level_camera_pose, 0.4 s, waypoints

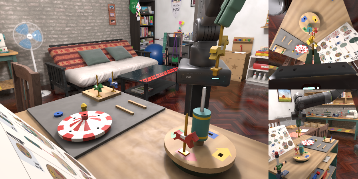R 169 -6 354, -42 91 -2, 7 1 -100, 5. Base. Camera 325, -1 34 94, 100 3 0
R542499339458591498507501400005 B500500500

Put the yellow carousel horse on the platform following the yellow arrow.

R549515332458591498505500400000
